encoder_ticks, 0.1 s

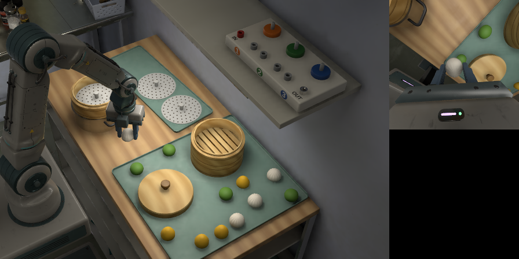R joints -10 11 2 132 -1 37 -36, 402 68 151, 0 0 -100, 75 -67 0, 41. Torso joints 537. Base. Camera -55 -1014 1442, 37 56 -74, 85 -53 2
1937,2174,2067,3554,2041,2465,1634,41,537,0,0,2048

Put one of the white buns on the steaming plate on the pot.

1871,2178,2100,3531,2037,2479,1721,40,537,0,0,2048
